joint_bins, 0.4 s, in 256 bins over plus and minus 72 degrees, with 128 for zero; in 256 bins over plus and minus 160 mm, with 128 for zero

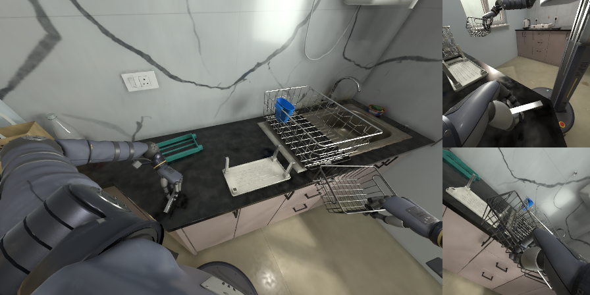R joints 23 72 -33 113 83 -36 -20, 511 -276 362, 25 14 -96, 67 69 28, 0, tips 14 51 122, 21 47 124, 4 52 126, -12 47 120, -27 52 109. L joints 10 82 -49 93 134 -69 -80, 263 374 236, -48 -23 -85, -31 95 -8, 2, tips 15 -34 124, 16 -58 125, 7 -44 68, -10 -40 60, -21 -40 55. Torso joints 767. Base. Head 30 46. Camera 119 41 845, 60 35 -72, 51 -86 0

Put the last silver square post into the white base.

128 128 128 128 128 129 128 0 128 128 128 128 128 128 128 128 128 128 128 128 128 128 128 144 111 132 134 117 119 107 0 129 126 127 128 130 127 128 128 126 128 127 127 128 127 126 128 128 128 128 128 128
